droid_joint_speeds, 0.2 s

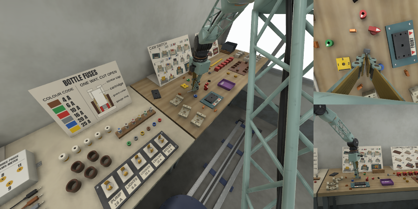R joints -17 40 94 -8 44 70, 837 209 36, 6 -8 -99, -74 -67 1, 4. Torso joints 22. Base. Camera 55 238 602, 65 24 -72, 35 -94 0

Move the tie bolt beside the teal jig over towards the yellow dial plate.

[-0.02, 0.04, 0.00, -0.03, -0.05, -0.02, 1.00, 0.000, 0.000, 0.000, 0.00]
